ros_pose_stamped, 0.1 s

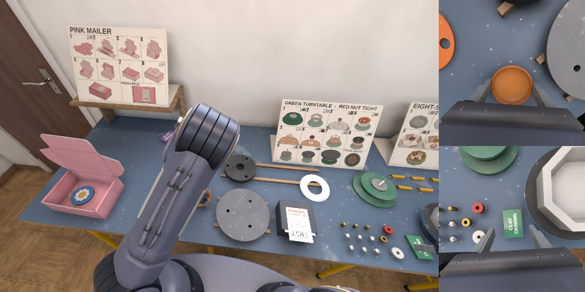R 328 -650 58, 34 3 -94, 10 -100 0, 74. L 396 154 15, 13 -11 -99, -67 -74 0, 85. Base. Head 10 48. Camera 50 11 742, 66 12 -74, 17 -98 0
right_pose: {position: {x: 0.3280, y: -0.6497, z: 0.0577}, orientation: {x: -0.984, y: -0.047, z: -0.172, w: 0.008}}
right_gripper: {position: 0.0742}
left_pose: {position: {x: 0.3959, y: 0.1540, z: 0.0154}, orientation: {x: 0.930, y: -0.356, z: 0.080, w: 0.030}}
left_gripper: {position: 0.0845}
base: {forward: 0.0000, left: 0.0000, turn_left: 0.000}
head: {pan: 0.174, tilt: 0.838}

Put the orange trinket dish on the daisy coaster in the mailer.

right_pose: {position: {x: 0.3282, y: -0.6495, z: 0.0577}, orientation: {x: -0.984, y: -0.047, z: -0.171, w: 0.008}}
left_pose: {position: {x: 0.3902, y: 0.1621, z: 0.0529}, orientation: {x: 0.930, y: -0.356, z: 0.080, w: 0.030}}
left_gripper: {position: 0.0816}
